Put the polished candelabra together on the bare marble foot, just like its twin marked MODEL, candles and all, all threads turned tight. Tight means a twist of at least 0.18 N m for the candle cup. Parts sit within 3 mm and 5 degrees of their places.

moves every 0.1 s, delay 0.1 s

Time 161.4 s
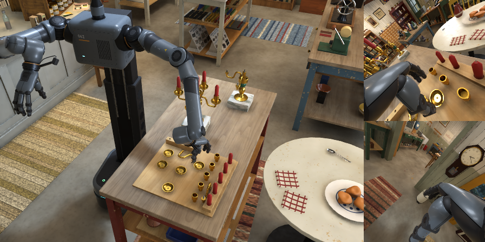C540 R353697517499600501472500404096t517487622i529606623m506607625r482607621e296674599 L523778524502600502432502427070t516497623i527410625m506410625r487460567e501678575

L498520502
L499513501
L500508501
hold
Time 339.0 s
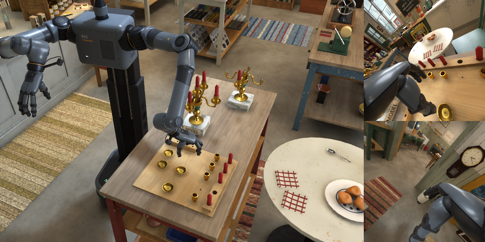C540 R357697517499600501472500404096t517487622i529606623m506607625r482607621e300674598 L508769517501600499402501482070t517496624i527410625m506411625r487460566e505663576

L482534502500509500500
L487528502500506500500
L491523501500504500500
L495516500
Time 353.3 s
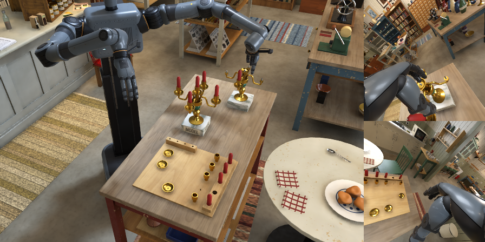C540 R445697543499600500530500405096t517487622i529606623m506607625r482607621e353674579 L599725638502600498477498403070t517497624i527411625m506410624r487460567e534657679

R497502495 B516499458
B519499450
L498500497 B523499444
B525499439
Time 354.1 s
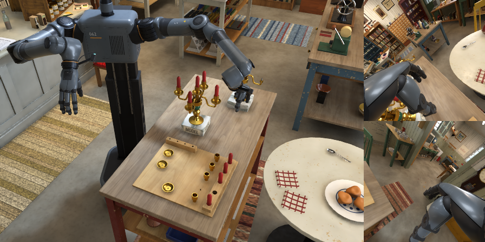C540 R389697519499600501492500400096t517487622i529606623m506607625r482607621e319674587 L568725549501600498443498418070t517497624i527411625m506410624r487460567e524657615

B521499446
L501500502 B517500454
B513500464
R503498503 L503499504 B509500475
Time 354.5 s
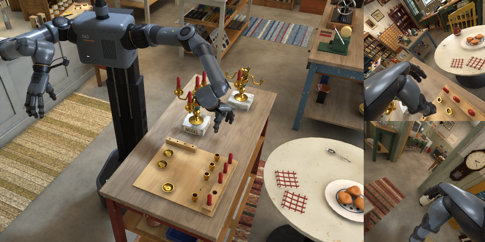C540 R362698515500600501476501403096t517487622i529606623m506607625r482607621e304674595 L543725515501600498430499429070t517497624i527411625m506410624r487460567e511657585

B504500486
R503499501 L503500503
hold
hold
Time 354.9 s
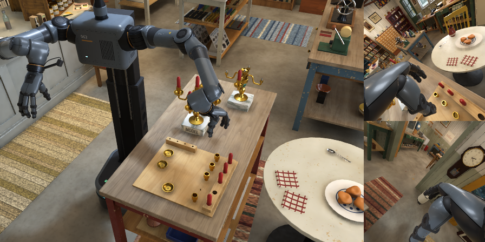C540 R358697515500600501473501404096t517487622i529606623m506607625r482607621e301674596 L539725510500600498428499431070t517497624i527411625m506410624r487460567e507657579

hold
hold
hold
hold
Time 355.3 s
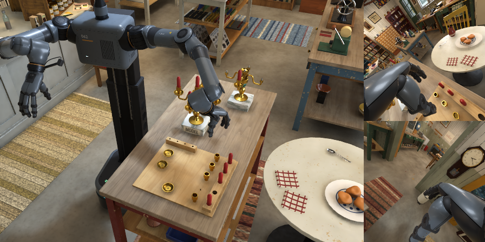C540 R358697515499600501473500404096t517487622i529606623m506607625r482607621e301674597 L539725510500600497428498431070t517497624i527411625m506410624r487460567e507657579

hold
hold
L499501500
L494505498500501500500
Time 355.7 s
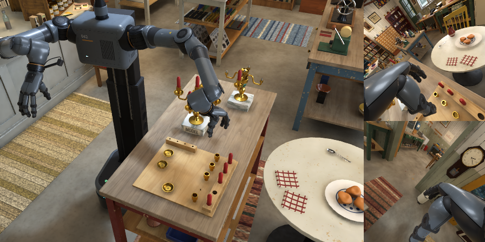C540 R358697515499600501472500404096t517487622i529606623m506607625r482607621e300674597 L539725510500600497428498431070t517497624i527411625m506410624r487460567e507657579

L488511496500502500500
L480520493500504500500
L473527490500508500500
L466534487500513499500
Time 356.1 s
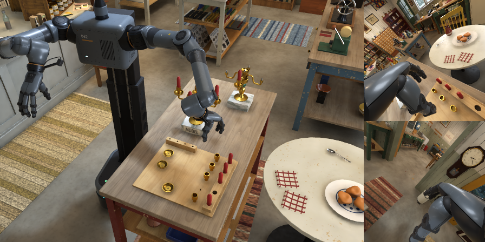C540 R358697515499600501472500404096t517487622i529606623m506607625r482607621e300674597 L532732507500600497424498435070t517497624i527411625m506410624r487460567e506658577

L460539485500516499500
L457542485501517500500
L457542485501517500500
L458543485500518500500
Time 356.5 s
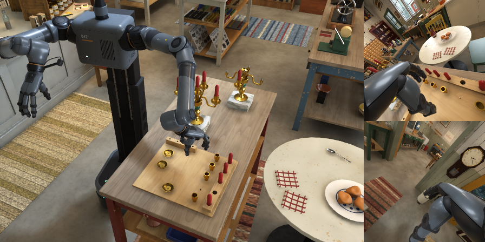C540 R358697515499600501472500404096t517487622i529606623m506607625r482607621e301674597 L514749501501600499411500455070t517497624i527411625m506410624r487460567e501663571

L459543485500518500500
L461542486500517499500
L464541487499516499500
L470538489499514500500
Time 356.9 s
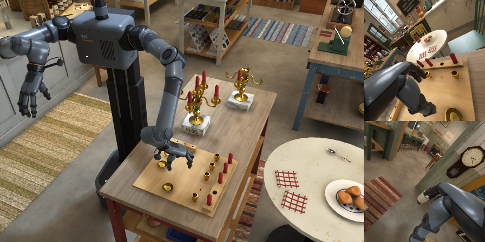C540 R358697515499600501472500404096t517487622i529606623m506607625r482607621e301674597 L496768495502600499402502480070t517497624i527411625m506410624r487460567e492671563

L475533491500511500500
L482528494500508500500
L487524496499505500500
L493518497
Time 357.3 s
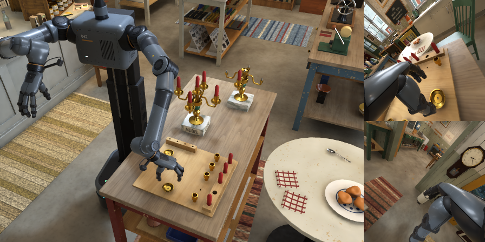C540 R358697515499600501472500404096t517487622i529606623m506607625r482607621e301674597 L486782492502600499400502495070t517497624i527411625m506410624r487460567e483681558

L497512499
L499506500
L500502500500500500500
hold
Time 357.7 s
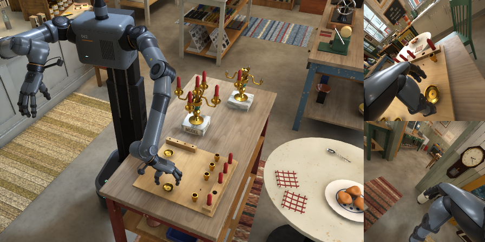C540 R358697515499600501472500404096t517487622i529606623m506607625r482607621e301674597 L485787491502600498400502496070t517497624i527411625m506410624r487460567e480685557

hold
L500505501
L500511500
L500515500
L501515500
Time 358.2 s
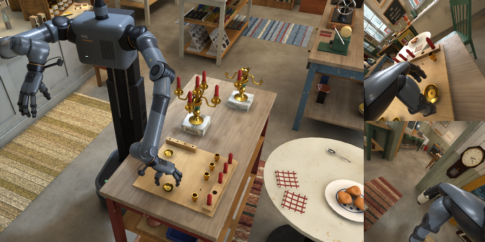C540 R358697515499600501472500404096t517487622i529606623m506607625r482607621e301674597 L485789491502600498400502496070t517497624i527411625m506410624r487460567e479687557

L500513500
L500509500
hold
hold
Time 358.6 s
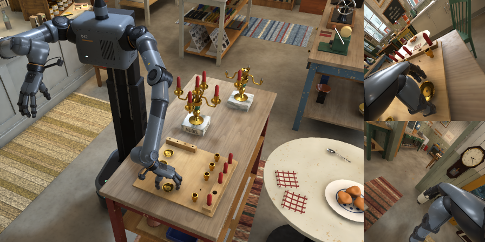C540 R358697515499600501472500404096t517487622i529606623m506607625r482607621e301674597 L485795491502600498400502496070t517497624i527411625m506410624r487460567e477692557

hold
Lt500497500i500503500m500503500
L500500500t500495500i499506500m500505500
Lm500505500
Lt500495500i499505500m500505500
Lt500495500i499505500m500505500
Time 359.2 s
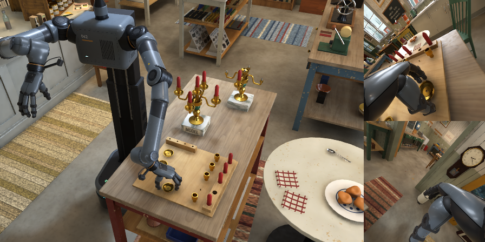C540 R358697515499600501472500404096t517487622i529606623m506607625r482607621e301674597 L485795491502600498400502496062t517493624i527415625m506414625r487460567e477692557

Li500505500m500505500
L500500500500501500500t500496500i500505500m500505500
Lt500496500i500505500m500505500
Lt500496500i500505500m500505500
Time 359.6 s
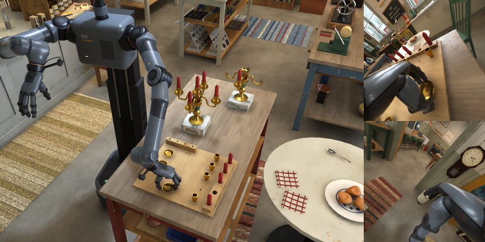C540 R358697515499600501472500404096t517487622i529606623m506607625r482607621e301674597 L485795491502600498400502496052t517489624i526421625m506420625r487460567e477692557

Lt500495500i500505500m500505500
Lt500499500i500500501m500501500
Lt500495500i500501500m500501500r500500499
Lt501490499i500503499m500503499r500500497
Lt501487499i500506499m500505499
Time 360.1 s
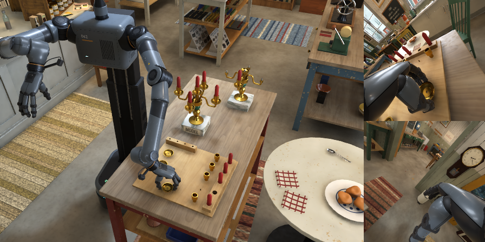C540 R358697515499600501472500404096t517487622i529606623m506607625r482607621e301674597 L485795491502600498400502497048t517488624i526424625m506423625r487460567e477692557

L501499501r500500497
L501492501t501487499i499507499m500507498r500500497
L502483500500499500500m500508498r500500497
L509474501500498500500r500500497e511479500
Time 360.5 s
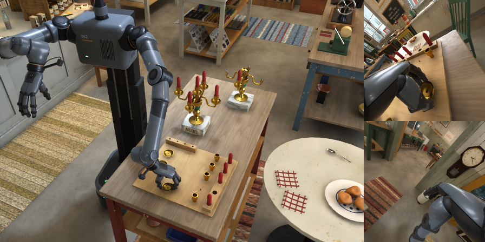C540 R358697515499600501472500404096t517487622i529606623m506607625r482607621e301674597 L485794491502600498400502497045t517486624i526425625m506423625r487460563e478690557

L519467502500497500500r500500497e517472504
L530462503500495500500
L540460505501493500500r500499497
L546460505501492500500
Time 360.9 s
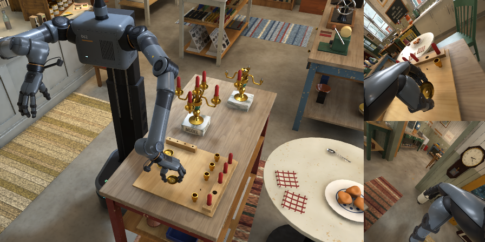C540 R358697515499600501472500404096t517487622i529606623m506607625r482607621e301674597 L493780491502600498400502492045t517486624i526425625m506424624r487460559e485679559

L548462505500491501500
L548463505500491501500r500499499
L548464505501492500500
L545467505501493499500
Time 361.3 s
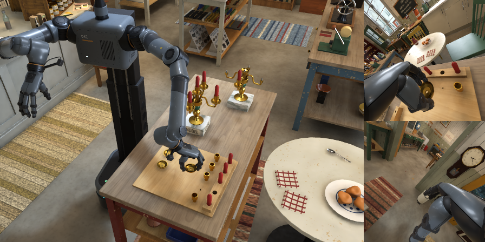C540 R358697515499600501472500404096t517487622i529606623m506607625r482607621e301674597 L514763493501600498402501479045t517486624i526426625m506424624r487458557e496671565

L541471505500493499500
L535475504500494500500
L530479503500496500500
L524483502
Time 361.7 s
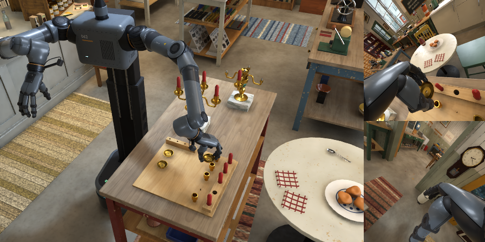C540 R358697515499600501472500404096t517487622i529606623m506607625r482607621e301674597 L532750495502600499405501469045t517486624i526426625m506424624r487458557e500667569

L518487502500499500500
L509493501
L503498501
L500500500500500499500
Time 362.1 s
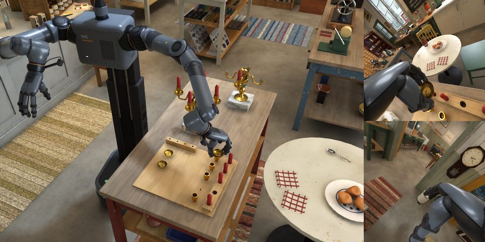C540 R358697515499600501472500404096t517487622i529606623m506607625r482607621e301674597 L540744496501600499406501467045t517486624i526426625m506424624r487458557e501667571

hold
hold
B497500507
B493500520
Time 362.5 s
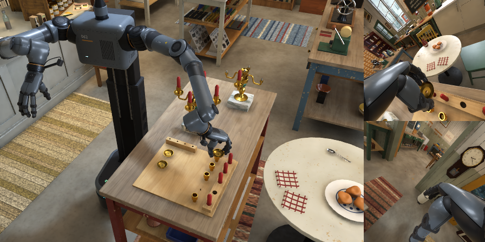C540 R358697515499600501472500404096t517487622i529606623m506607625r482607621e301674597 L540744496502600499406502467045t517486624i526426625m506424624r487458557e501667571

L502499503 B488500535
R504498503 B484499548
L504500504 B479499558
R504498503 L503500503 B476499565
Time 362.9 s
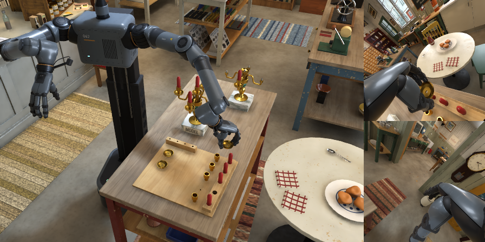C540 R372698516500600501481501402096t517487622i529606623m506607625r482607621e308674592 L556744513503600500409502459045t517486624i526426625m506424624r487458557e510666585

R501499502 B475498569
B474498573
L499499501 B473498572
Lt500487498m500506499r500499500 B474498569
